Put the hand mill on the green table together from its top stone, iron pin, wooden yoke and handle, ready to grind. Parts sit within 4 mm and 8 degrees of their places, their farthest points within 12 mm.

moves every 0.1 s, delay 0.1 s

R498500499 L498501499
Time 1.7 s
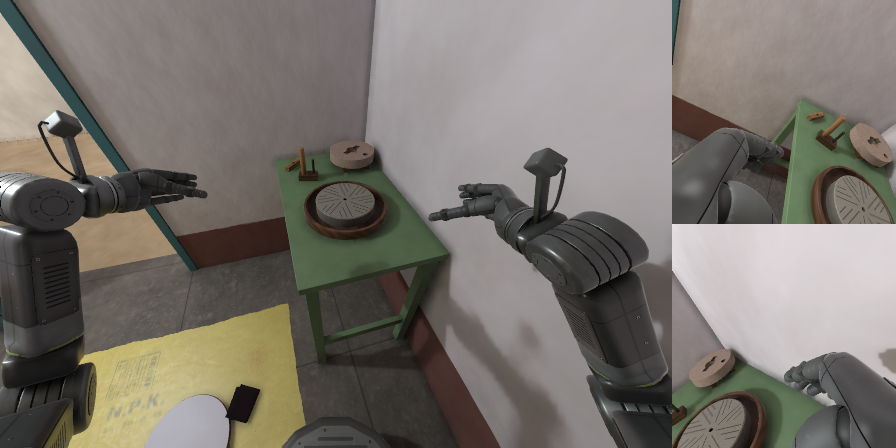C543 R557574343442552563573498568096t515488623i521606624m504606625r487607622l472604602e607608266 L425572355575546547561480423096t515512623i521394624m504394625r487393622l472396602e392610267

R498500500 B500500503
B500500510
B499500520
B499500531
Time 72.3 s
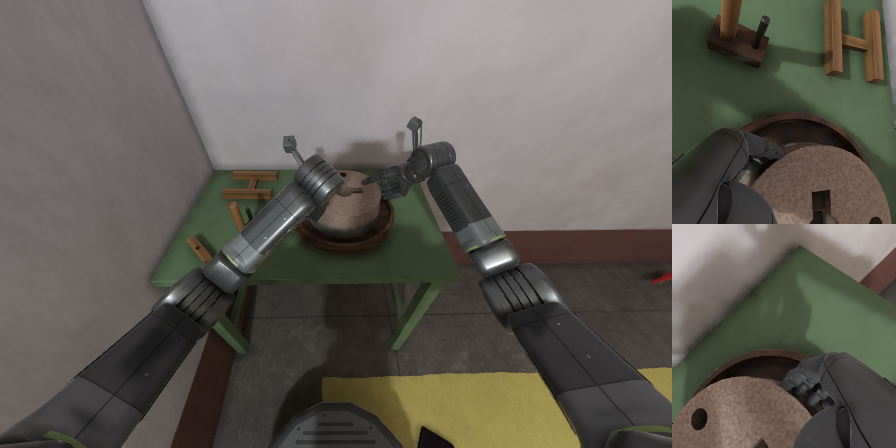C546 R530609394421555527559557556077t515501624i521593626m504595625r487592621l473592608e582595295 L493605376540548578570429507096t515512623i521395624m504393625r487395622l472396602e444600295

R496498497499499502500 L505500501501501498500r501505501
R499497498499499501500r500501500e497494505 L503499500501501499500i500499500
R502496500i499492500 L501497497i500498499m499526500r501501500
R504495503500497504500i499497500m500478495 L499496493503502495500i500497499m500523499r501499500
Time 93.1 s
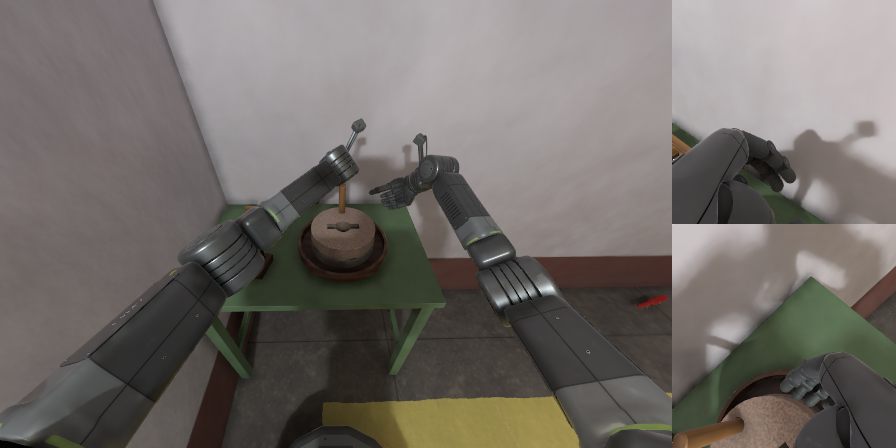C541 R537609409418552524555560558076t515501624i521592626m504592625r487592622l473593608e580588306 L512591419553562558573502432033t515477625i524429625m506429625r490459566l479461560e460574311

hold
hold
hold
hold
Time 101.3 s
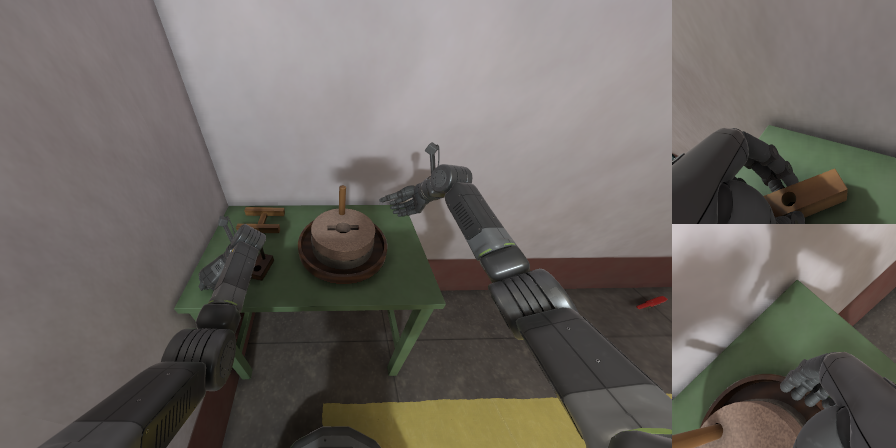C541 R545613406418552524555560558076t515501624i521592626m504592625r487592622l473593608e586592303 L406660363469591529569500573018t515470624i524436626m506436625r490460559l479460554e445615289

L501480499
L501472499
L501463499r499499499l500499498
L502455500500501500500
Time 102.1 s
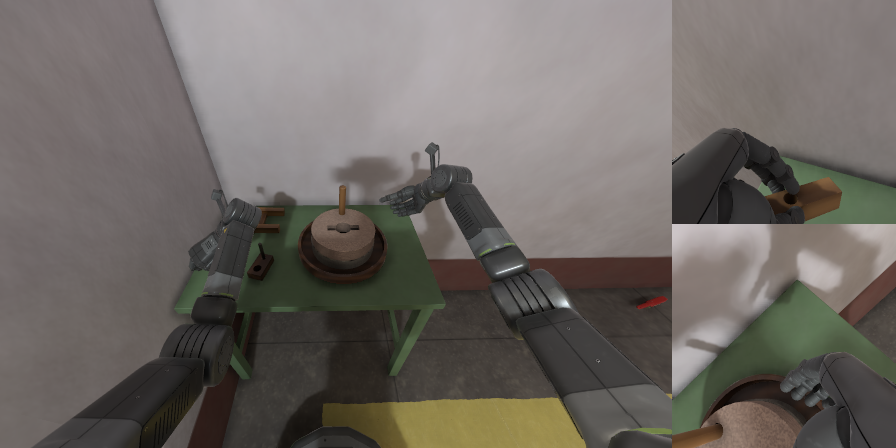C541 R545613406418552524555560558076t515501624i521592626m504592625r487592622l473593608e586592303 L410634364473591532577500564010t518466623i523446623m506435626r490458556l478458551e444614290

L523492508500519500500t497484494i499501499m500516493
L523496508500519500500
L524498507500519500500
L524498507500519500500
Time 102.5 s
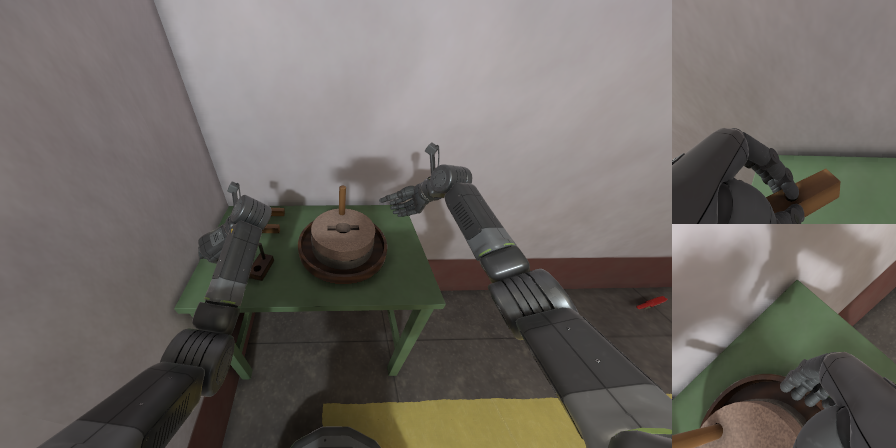C541 R545613406418552524555560558076t515501624i521592626m504592625r487592622l473593608e586592303 L420631368482591538591501541010t517465623i522447622m506434626r490457556l478458551e445617287

L524498508500519500500
L523497508500520500500t497485495
L523497508500520500500
L522498508500519500500
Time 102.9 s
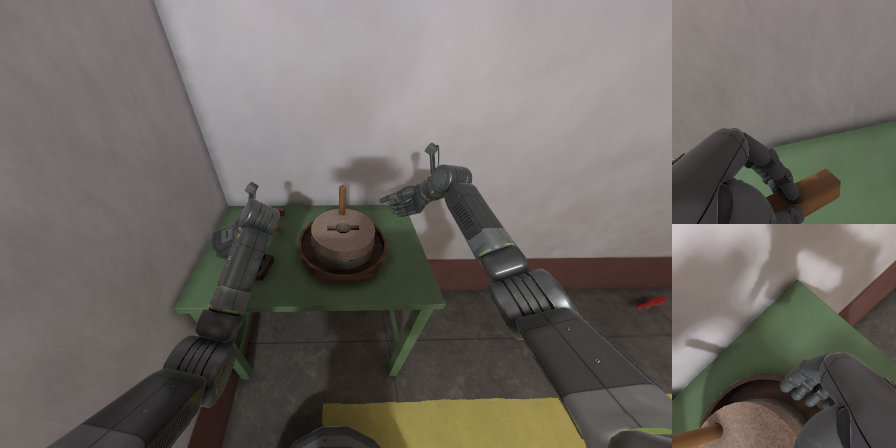C541 R545613406418552524555560558076t515501624i521592626m504592625r487592622l473593608e586592303 L429630372493591542599501514010t517466623i522448622m506434626r490457556l478458551e445619285

L523498508500519500500
L523498508500519500500e490502496
L523497508501519500500
L522497509501519499500
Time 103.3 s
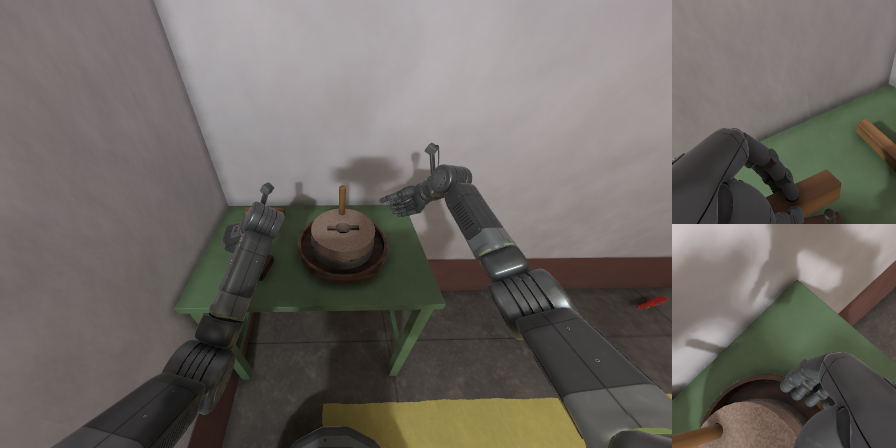C541 R545613406418552524555560558076t515501624i521592626m504592625r487592622l473593608e586592303 L439629376505591542599501487010t516466624i522448622m506434626r490457556l478458551e443620284

L523497509500519499500e489500499
L523497509500519500500e483497501
L523497508500519500500e478495502
L523497508500520500500e476493503
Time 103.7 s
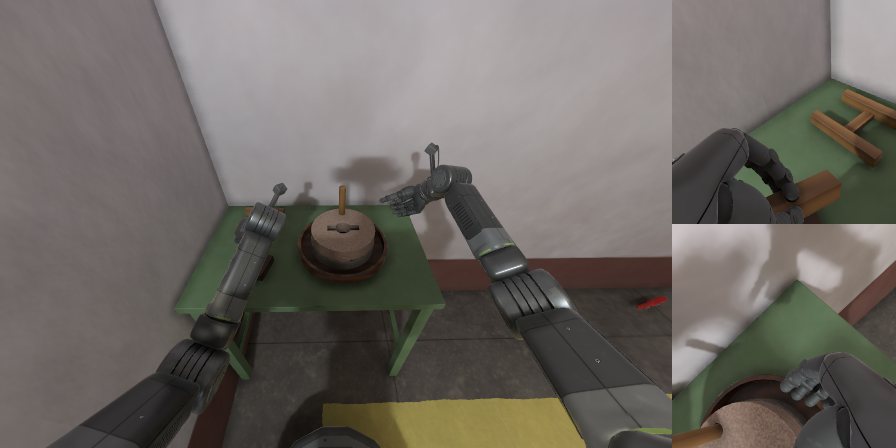C541 R545613406418552524555560558076t515501624i521592626m504592625r487592622l473593608e586592303 L448628380516591539592501461010t516466624i522448622m506434626r490457556l478458551e439619285

L524498509500520500500e480493503
L524498509500519500500e486494503
L525498509500519499500t497484494m499517492
R502501499 L526498510500519499500
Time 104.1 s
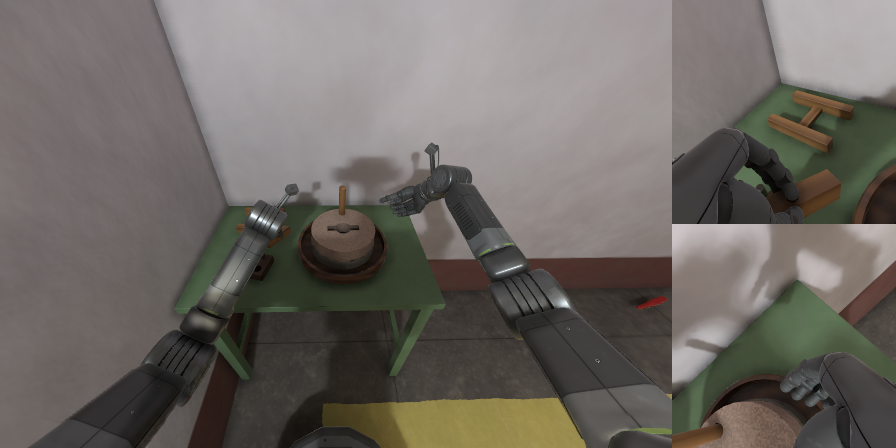C541 R545613406418552524555560558076t515501624i521592626m504592625r487592622l473593608e586592303 L458627383526591533578501437010t516466624i522448622m506434626r490457556l478458551e435616287

L528498511501519500500e493491507
L530499512501519500500e489487510
L532499513500519500500e493486511
L535500514500519500500e502487512
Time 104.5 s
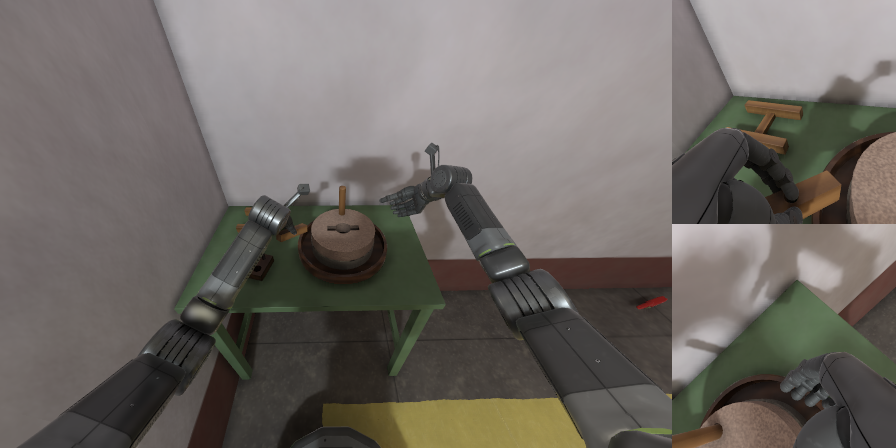C541 R545613406418552524555560558076t515501624i521592626m504592625r487592622l473593608e586592303 L470626388534591525558501418010t515466624i522448622m506434626r490457556l478458551e435611292

L540501515500519500500
L544502517500519500500
L545502518500518499500
L544502517501518499500
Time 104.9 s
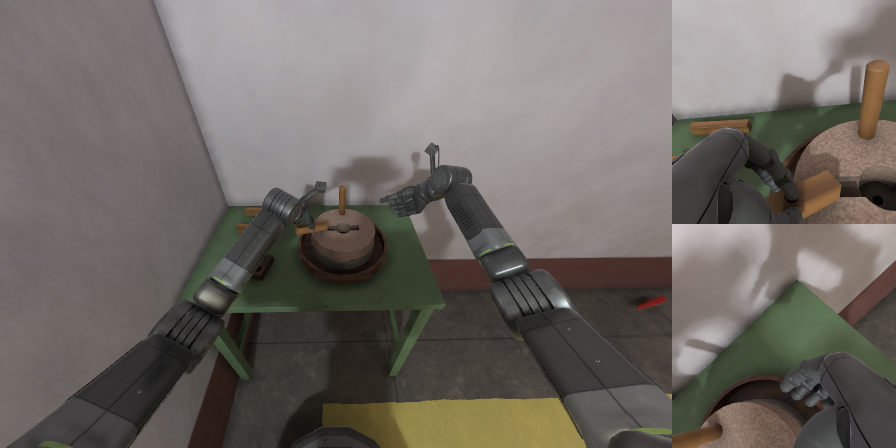C541 R545613406418552524555560558076t515501624i521592626m504592625r487592622l473593608e586592303 L487627395539591514534500406010t515466624i522448622m506434626r490457556l478458551e443604299

L540502515501516500500
L535502513500514500500
L530502511500511500500
L524505509501509500500
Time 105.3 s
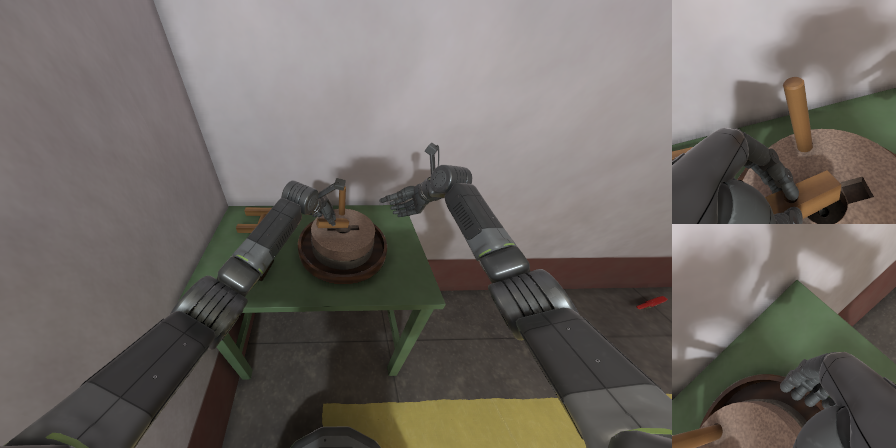C541 R545613406418552524555560558076t515501624i521592626m504592625r487592622l473593608e586592303 L502627401542591505512500401010t515466624i522448622m506434626r490457556l478458551e454595304

L518507506501506500500e507486506
L509510503500503500500e499492504
L503508501e495497501
L501506499
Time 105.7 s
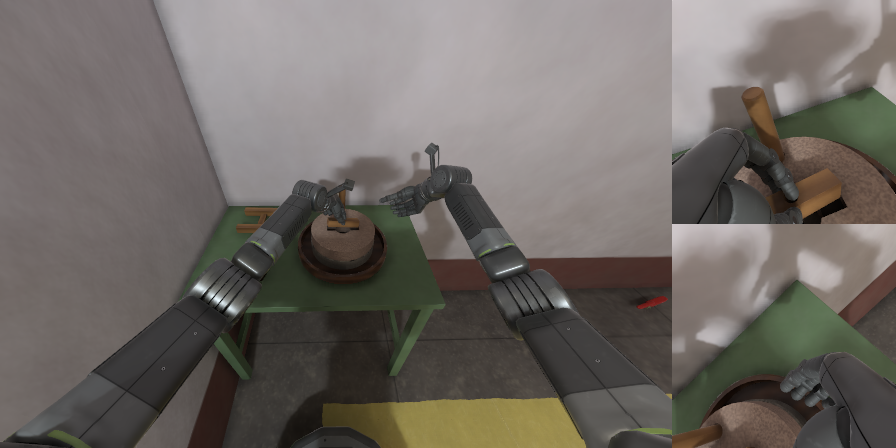C541 R545613406418552524555560558076t515501624i521592626m504592625r487592622l473593608e586592303 L508630403542591502504500400010t514467624i522448621m506434626r490457556l478458551e457590306

hold
hold
hold
hold
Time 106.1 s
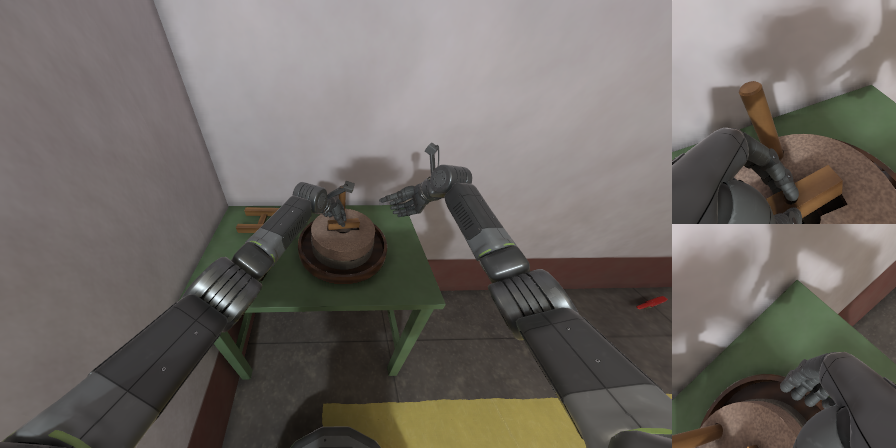C541 R545613406418552524555560558076t515501624i521592626m504592625r487592622l473593608e586592303 L508631403542590502504500400010t514467624i522448621m506434626r490457556l478458551e457590306

Lt500484495m499518492
hold
L502502499
hold
hold
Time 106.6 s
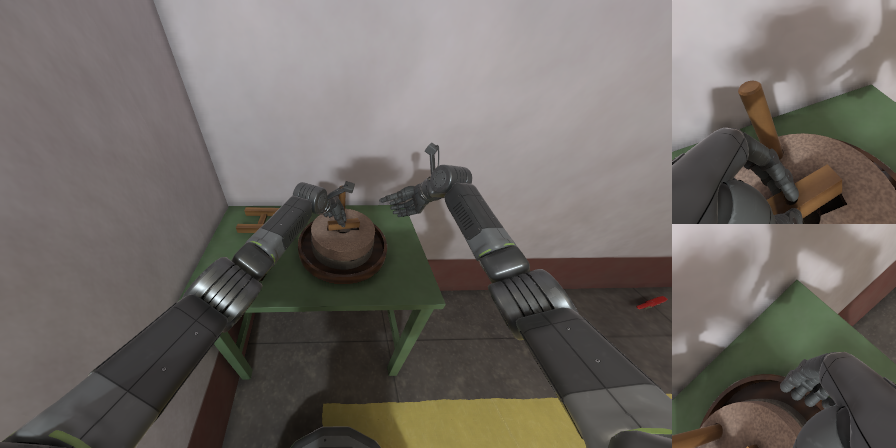C541 R545613406418552524555560558076t515501624i521592626m504592625r487592622l473593608e586592303 L508631403542590502504500400011t514468624i522449621m505435626r490457556l478458551e457590306

hold
Lt500491497m500509496
Lt500499500i500500501m500501500
Lt500501500i500499500m500499500e491499501
L501499499t500502500i500498500m500498500
Lt500502500i500497500
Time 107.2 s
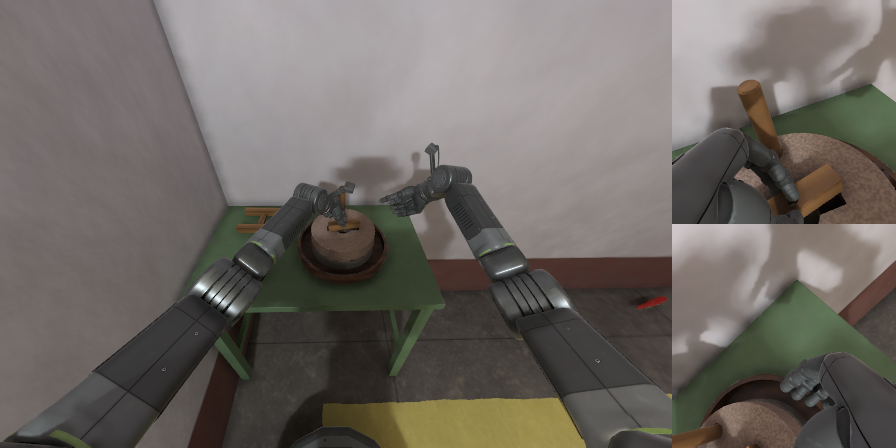C541 R545613406418552524555560558076t515501624i521592626m504592625r487592622l473593608e586592303 L508632403542591502504500400013t514469624i522448621m505433626r490457556l478458551e456590306

Lt500502500i500496501m500498500
L501499500t500509500i501487503m500493500r500501504l500501503
Li501485503m501494499
Lt501507500i502486503r500502507l501502506
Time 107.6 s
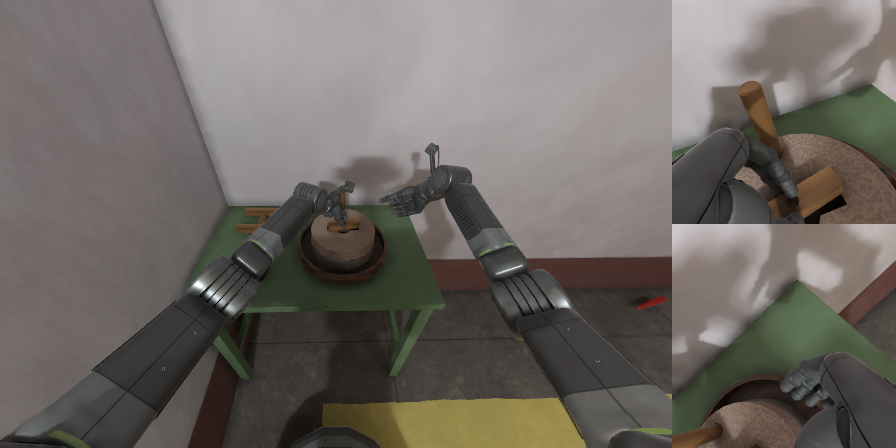C541 R545613406418552524555560558076t515501624i521592626m504592625r487592622l473593608e586592303 L508631403542591502505500400025t514475624i522440623m505429626r490458558l478459552e456589307

Li501491501l500501504
Li501495501r500500504l500500503
L502502498500497500500i500498500m500501500r500500502l500500502
L502504498500490500500r500500502e491506498
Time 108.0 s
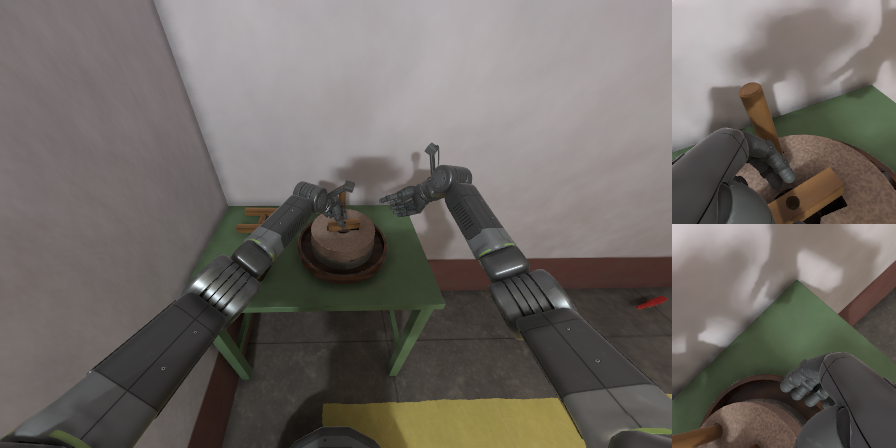C541 R545613406418552524555560558076t515501624i521592626m504592625r487592622l473593608e586592303 L508631403542591502505500400037t515479624i523428625m506427625r490459564l478460557e456590306

L502507499501487500500t500498500r500501502l501501502e491506498
L502508499501488500500t501492499i500503500m500502499r500500501e494505499
L502508499500493500500t500498500i500501500m500502500r500500501e495504499
Lt500495499i500501500m500503499
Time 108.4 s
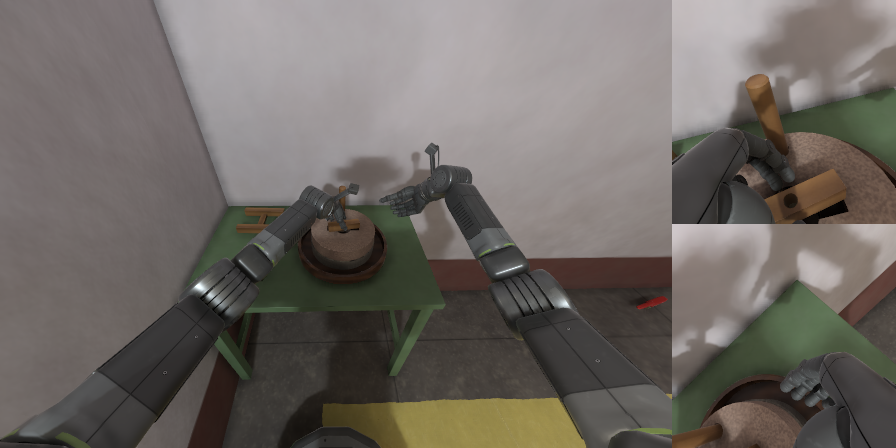C541 R545613406418552524555560558076t515501624i521592626m504592625r487592622l473593608e586592303 L508634403542590509520501402032t515475624i523429625m506428625r490460566l479461559e456591306

L501502500500499500500t500488498i500505499m500507499r500500498l500499498
Lt500499500i500501500m500501500r500501500l500500501
L501500499t500495499i500503500m500502500r500500499l500500499
Lt501490497i499506499m500505498r500500497l500500498
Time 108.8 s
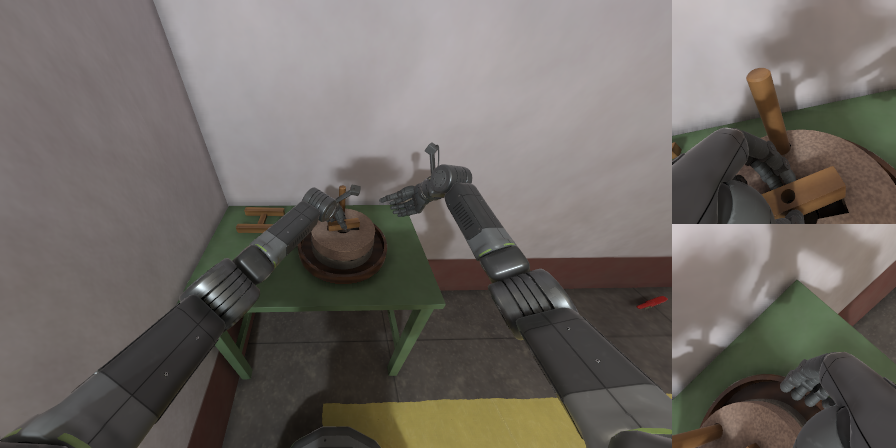C541 R545613406418552524555560558076t515501624i521592626m504592625r487592622l473593608e586592303 L508634403542590510522501402024t515470623i523431625m506432624r490460565l478461559e456591306

Lt502481494i499510498m500510497r500500497l501500497
Lr500500497l501499497
Li499510498r500500497l501499498
Lt501483494m499509497l501499498
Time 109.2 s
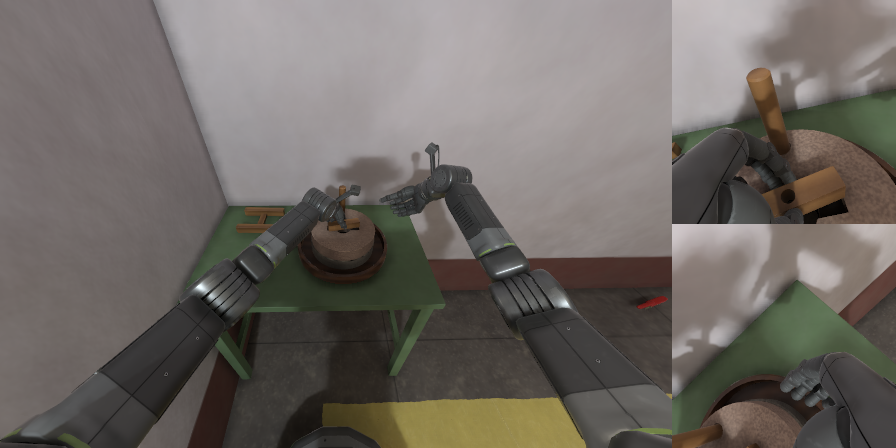C541 R545613406418552524555560558076t515501624i521592626m504592625r487592622l473593608e586592303 L508634403542590510522501402019t516468623i523434625m507434624r490460562l479460556e456591306

Lm499510497r500500497l500500498
Lt501482494i499510497l500500498
Lr500499497l500500498
L501500499500501501500
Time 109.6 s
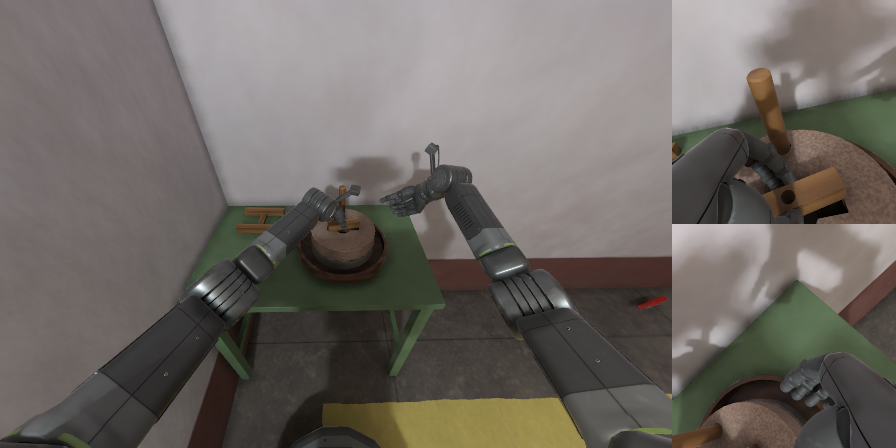C541 R545613406418552524555560558076t515501624i521592626m504592625r487592622l473593608e586592303 L508634403542590510522501402019t515468623i523434625m506434625r490460558l479460553e456591306

L501498499501505501500
L500496499501510500500t502481494r499499499l500499499
L500495499502512499500
L500496498502512500500
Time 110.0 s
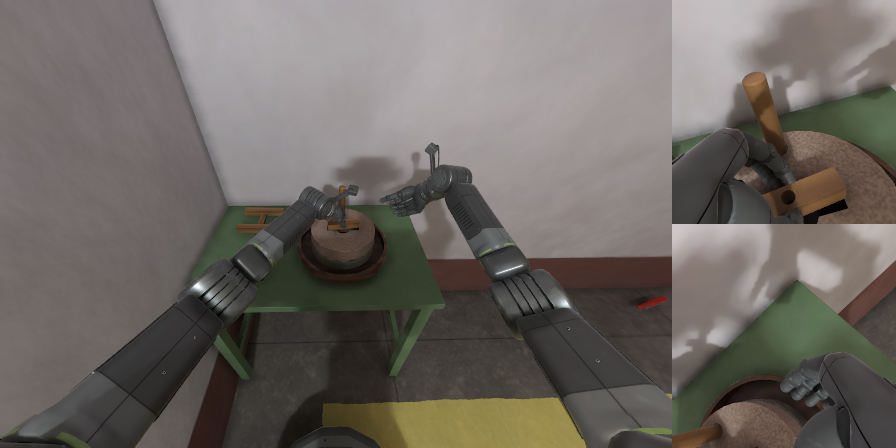C541 R545613406418552524555560558076t515501624i521592626m504592625r487592622l473593608e586592303 L508633403542590506511502401019t515468623i523434625m506434625r490458557l478459552e454591306

L501498498502508500500r500498499l500499499
hold
hold
hold
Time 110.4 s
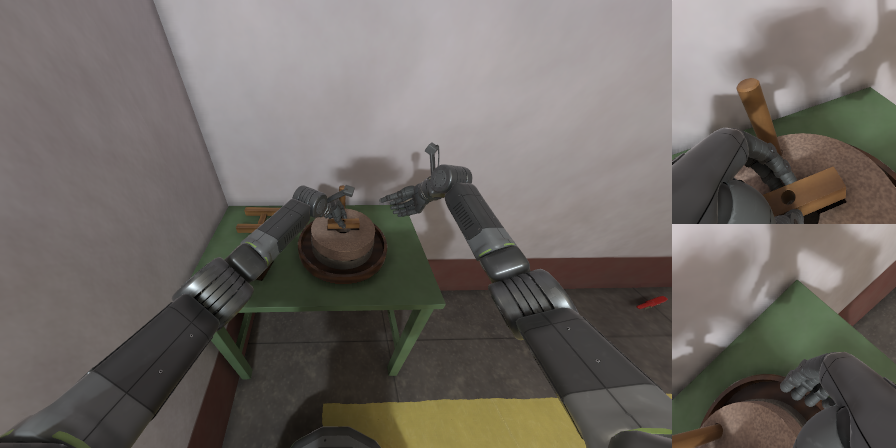C541 R545613406418552524555560558076t515501624i521592626m504592625r487592622l473593608e586592303 L508632403543590505504504400019t515468623i523434625m506434625r490457556l478458551e453591306

L501501498503500502500
L501501498507500504500
L502501497508500504500
L502501497508500504500
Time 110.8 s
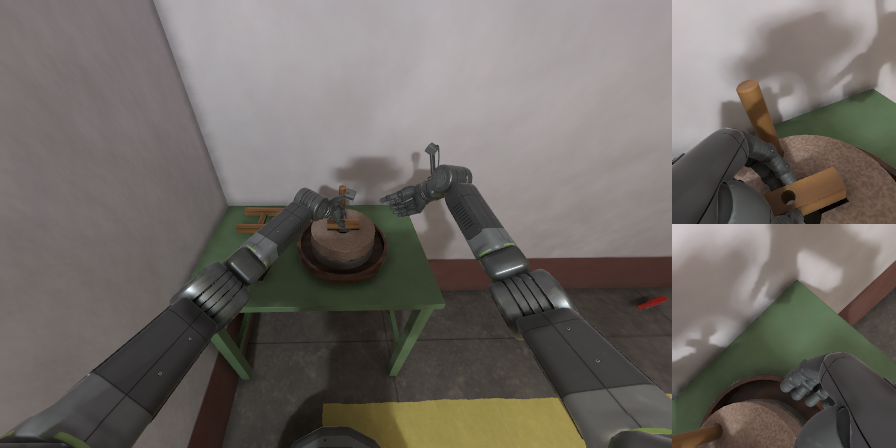C541 R545613406418552524555560558076t515501624i521592626m504592625r487592622l473593608e586592303 L508632403539591512503511401019t515468623i523434625m506434625r490457556l478458551e451593305

L502503498
L502506498
L504505499500500499500
L504503499500500498500
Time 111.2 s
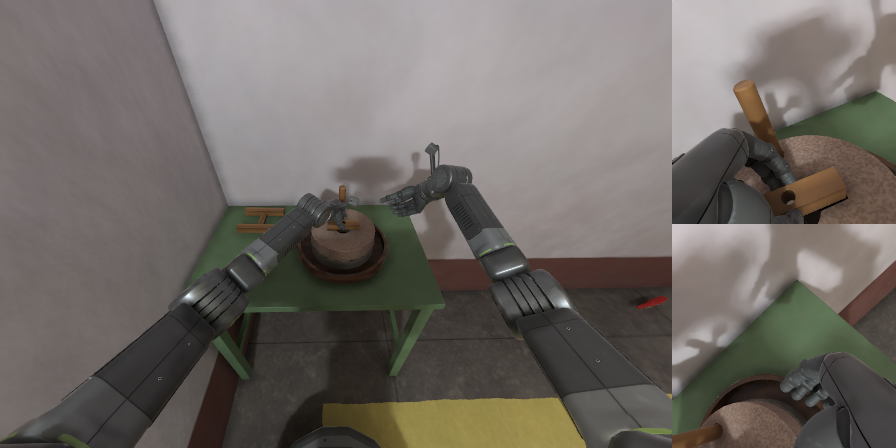C541 R545613406418552524555560558076t515501624i521592626m504592625r487592622l473593608e586592303 L508634402537591515503515401019t515468623i523434625m506435625r490457556l478458551e451595304

L503502499500500497500
L502502498500500496500
L502502497500500497500
L501502496499500498500
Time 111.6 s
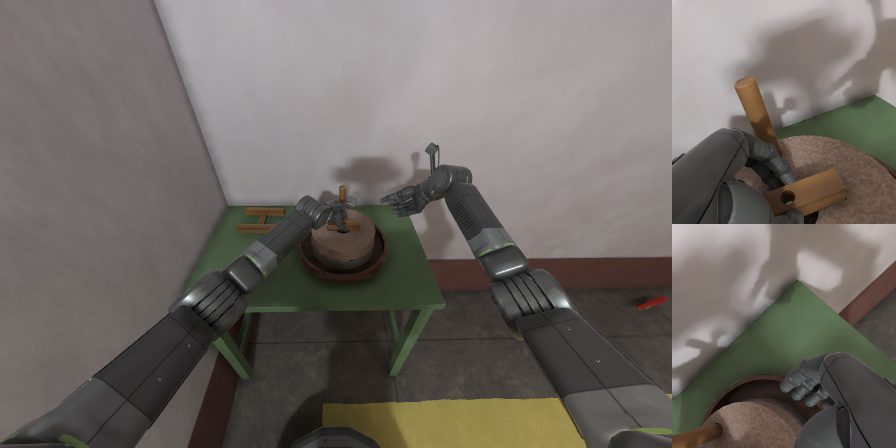C541 R545613406418552524555560558076t515501624i521592626m504592625r487592622l473593608e586592303 L508634402541590516504515401019t515468624i523435625m506435624r490457556l478458551e450597303

L501503497496500499500
L502504498494500500500
L502506500492500500500
L501507500492501500500
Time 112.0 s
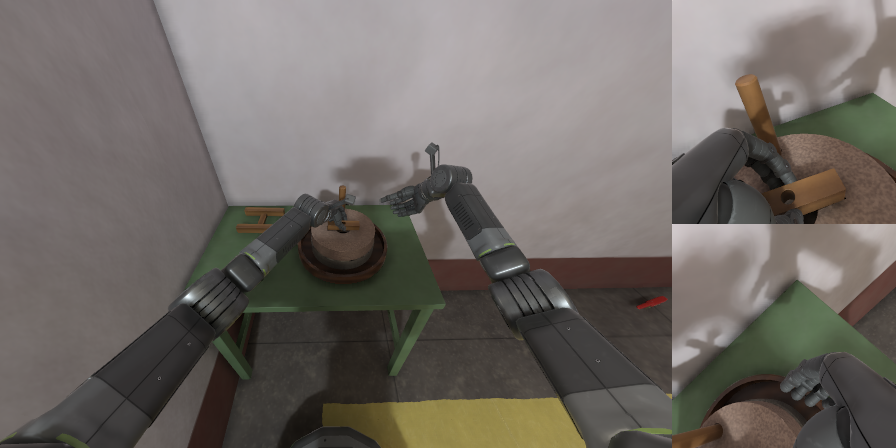C541 R545613406418552524555560558076t515501624i521592626m504592625r487592622l473593608e586592303 L508634402542590510504509401019t515468623i523434625m506434625r490457556l478458551e452594305

L501508501493501500500
L501507501495500500500
L501507499
L501505499498500501500
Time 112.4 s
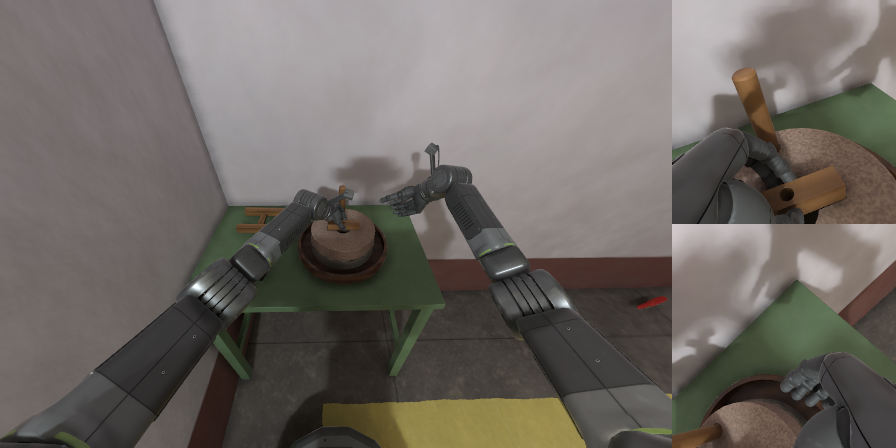C541 R545613406418552524555560558076t515501624i521592626m504592625r487592622l473593608e586592303 L508635403543590504504503400019t516468624i523434625m506434624r490457556l478458551e455591306

hold
hold
hold
L501499498
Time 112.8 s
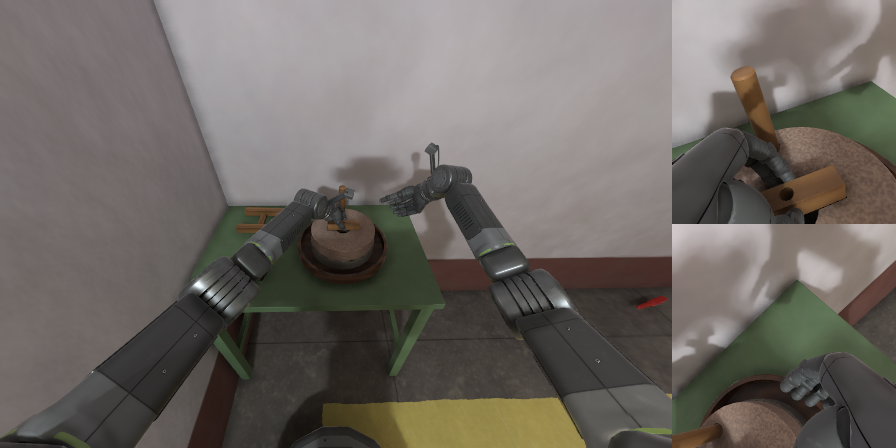C541 R545613406418552524555560558076t515501624i521592626m504592625r487592622l473593608e586592303 L508635403543590503504502400019t516468624i523434625m506434624r490457556l478458551e455590306

L501494499
L502490499
L502488500
L502489500
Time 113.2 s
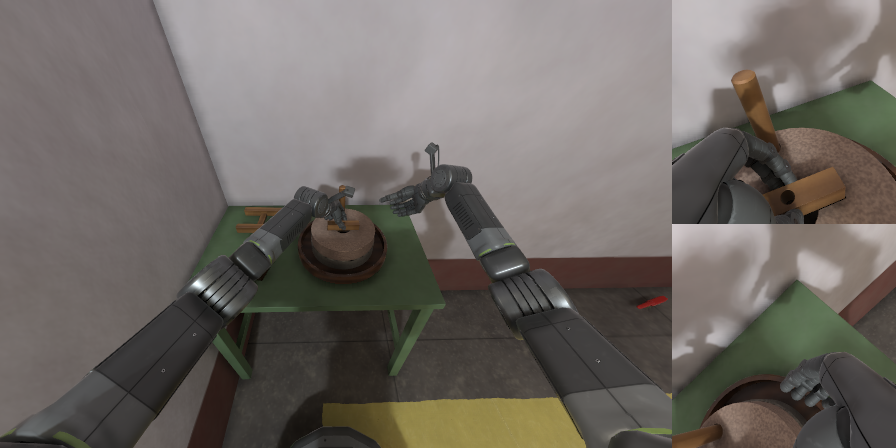C541 R545613406418552524555560558076t515501624i521592626m504592625r487592622l473593608e586592302 L508633403542591503504501400019t515468624i523434625m506434625r490457556l478458551e455589306

hold
Lt502481493i500506499m500514495
Li500504499m500511496
Lt501487495
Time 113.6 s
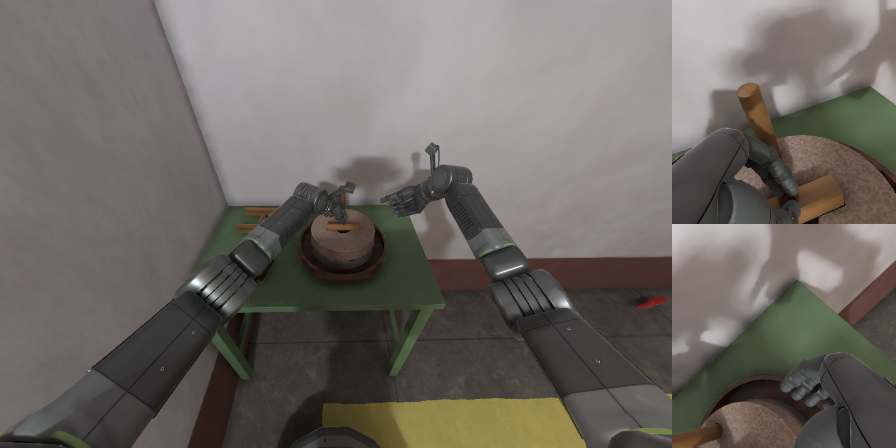C541 R545613406418552524555560558076t515501624i521592626m504592625r487592622l473593608e586592303 L508631403542591503504502400006t516461622i523444623m507435625r490457556l478458551e455589307

L501502498503500500500
L501501497507501501500
L501500495511501502500
L501498495513501503500e475518491
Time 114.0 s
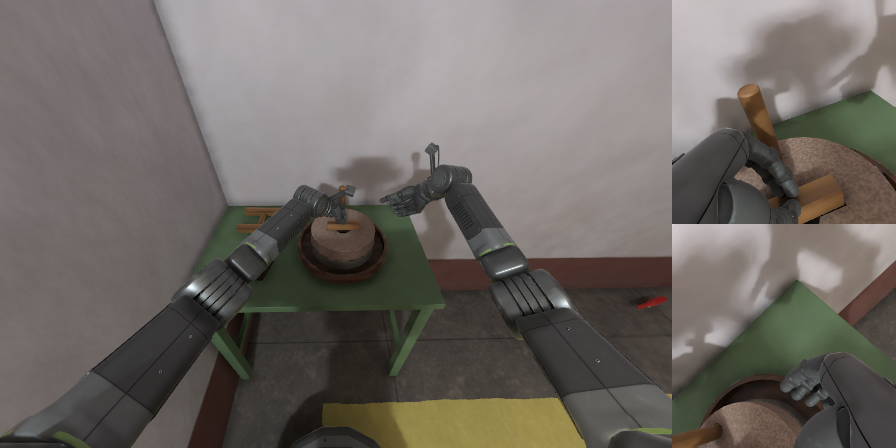C541 R545613406418552524555560558076t515501624i521592626m504592625r487592622l473593608e586592303 L508631403541590511503510401004t517460622i522445622m507435625r490457556l478458551e451593305

L502498494514502503500t500495498i500497501m499508497e477516491
L502498495512502502500t500497499i500498501
L502501496508501501500t500497499i500502500m500501500
L501503498t499512505i501493503m500494504r500501503l501501503
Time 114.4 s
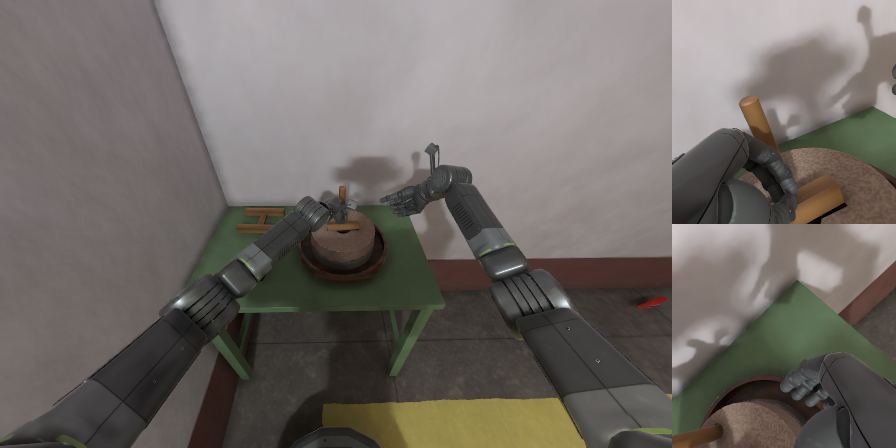C541 R545613406418552524555560558076t515501624i521592626m504592625r487592622l473593608e586592303 L509630402539589524501526404000t516454620i523443623m506444622r490457556l478458551e446599302

L501503499t499508504i501498502m500499503r500503510l501503509
Lt499505504i501500502m500500503
Lt499498501i500504500m500504500
Lt500496500i500505500m500505500
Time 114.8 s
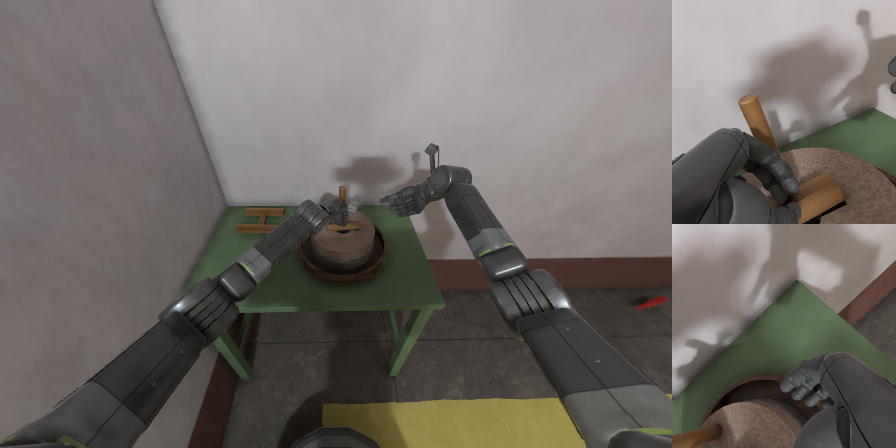C541 R545614406418552524555560558076t515501624i521592626m504592625r487592622l473593608e586592303 L508631402539589525501527404004t515461624i524441626m506443625r490460565l479461559e446599302

L501500499t500499500i500502500m501500500
L501498501497499501500t500510500i500494500m500492500
L500496503492499502500t500516500i500488500m500484499
L500496505487498503500t500517500i500486500m500485500
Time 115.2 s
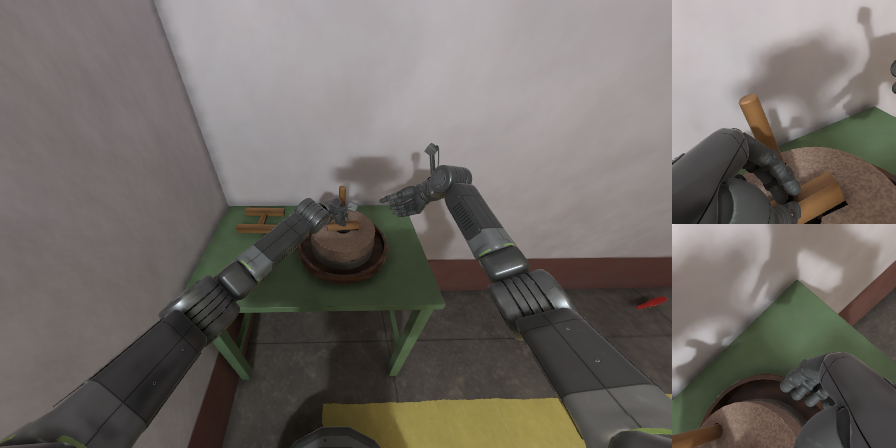C541 R545613406418552524555560558076t515501624i521592626m504592625r487592622l473593608e586592303 L508630402538590521501522402014t515467624i524438625m506437625r490460566l479461560e447597303

L500497506485498504500m500491500
L501499505485498504500t500505500
L501499504488498503500
L501499502493498502500
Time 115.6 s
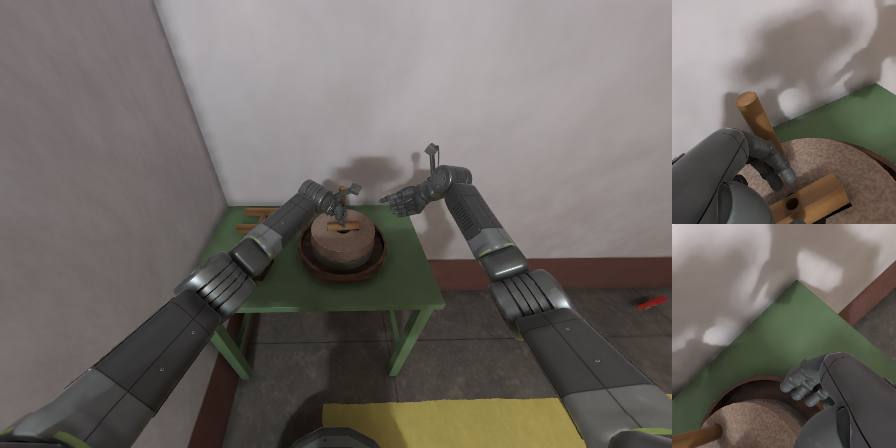C541 R545614406418552524555560558076t515501624i521592626m504592625r487592622l473593608e586592303 L508629404533594503503502400034t515478624i524429625m506428625r490460566l479461560e457585308

hold
hold
L500500500500500500500
hold
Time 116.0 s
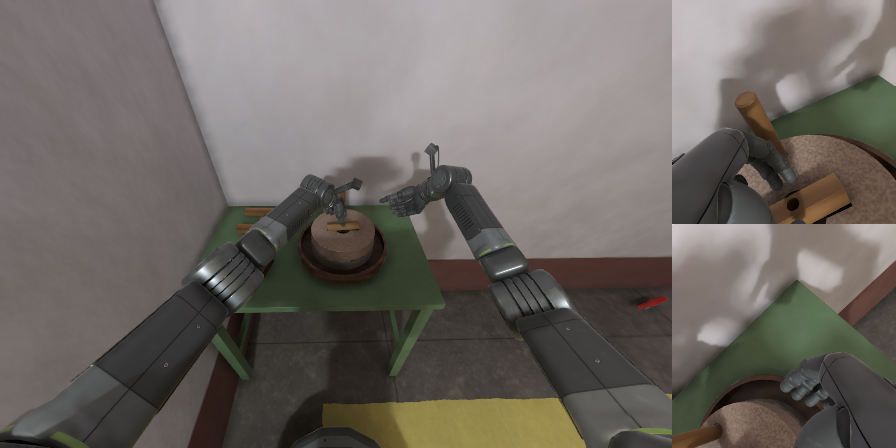C541 R545614406418552524555560558076t515501624i521592626m504592625r487592622l473593608e586592303 L507629404532595501504500400034t515478624i524429625m506428625r490460566l479461560e458583309

hold
hold
L502507499e492500501
L502514499e493499501
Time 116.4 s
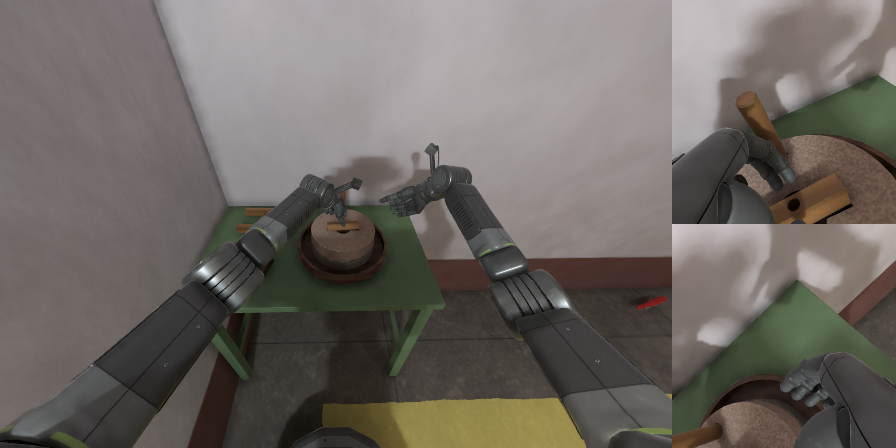C541 R545613406418552524555560558076t515501624i521592626m504592625r487592622l473593608e586592303 L508630404533594501504500400034t515478624i524429625m506428625r490460566l479461560e458583309

L501516499t500495499i500503499m500502499l500500499e495501500
L501514499t500499500i500501500m500501500l501500500e497503499
L501509499t500495500i500503500m500502500l500500499e496503500
Lt500501501i500499501m500500501l500500501
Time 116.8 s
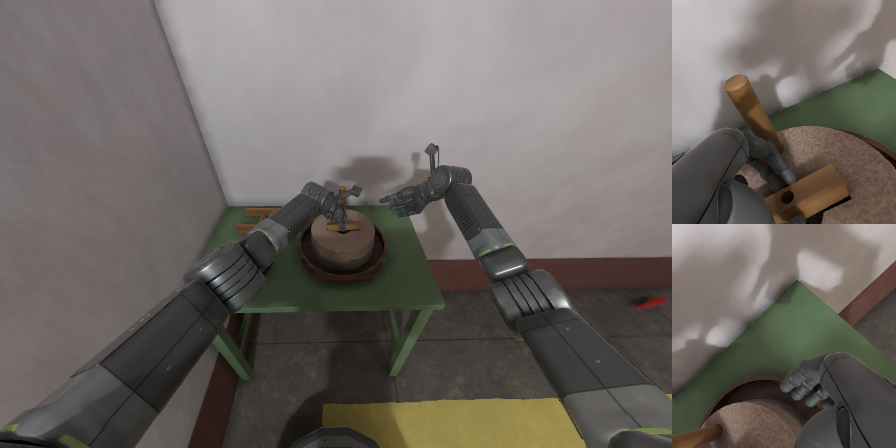C541 R545614406418552524555560558076t515501624i521592626m504592625r487592622l473593608e586592303 L508635404533595501504500400030t515475624i524430625m506430625r490460566l479461559e459583309

Li500499500
Lt500499500i500503500m500502500
Lt500494500i500506500m500505500
Li500505500m500505500
Lt500495500i500503500m500505500
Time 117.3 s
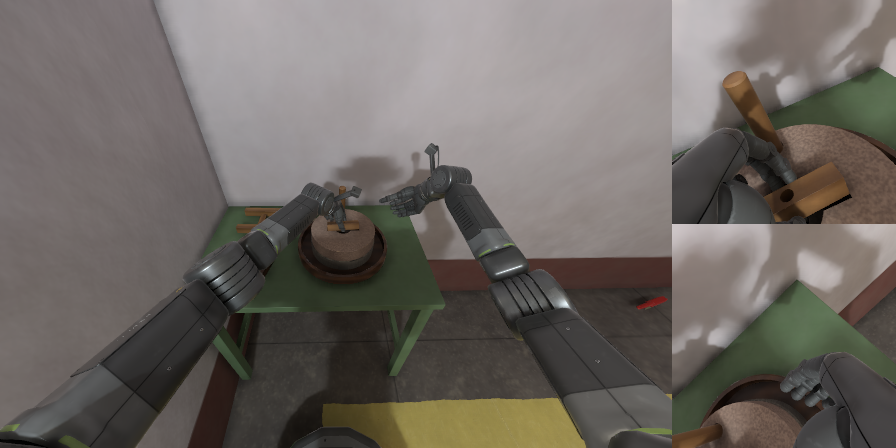C541 R545614406418552524555560558076t515501624i521592626m504592625r487592622l473593608e586592303 L508635404533595501504500400025t515473625i524433626m506433625r490460566l478461560e459583309

Lt500500499i500500499m500505500
Lt500498499i500502499m500501499
Lt501489497i499506498m500504498r500500499l501500499
Lt502480495i499510498m500507497r500500497l501500497
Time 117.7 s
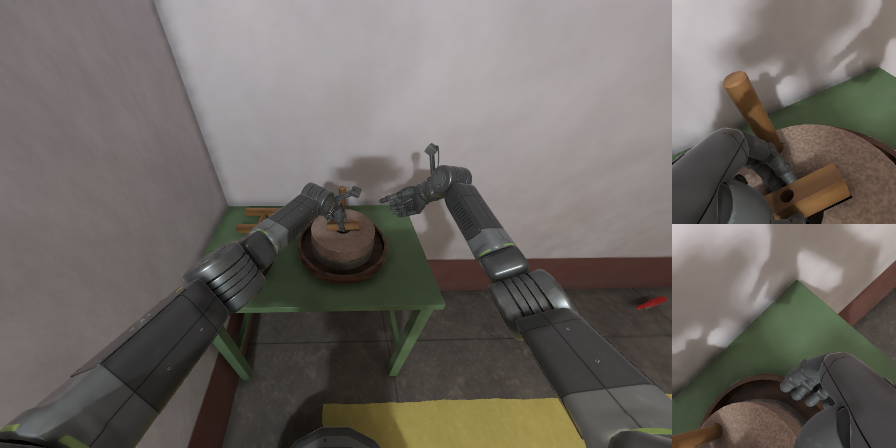C541 R545614406418552524555560558076t515501624i521592626m504592625r487592622l473593608e586592303 L508635404533595501504500400022t515472624i524434625m506435625r490460566l478461560e459583309

Lt502475492i498513497m499510496
Lm499511496r500500497l501500497
Li498513496r500500497l501500497
hold
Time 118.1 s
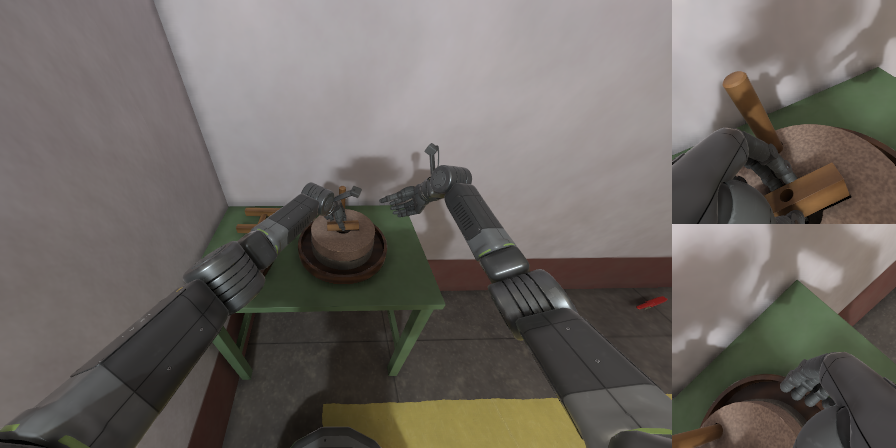C541 R545614406418552524555560558076t515501624i521592626m504592625r487592622l473593608e586592303 L508635404533595501504500400019t516469624i524434626m506435625r490460562l479461556e459583309

Lm500511495r500500497l500500498
Lr500499497l500500498
L502501500503500501500
L502500499507500502500t501478492r500499498l500499498e480507501
L503501498510500503500
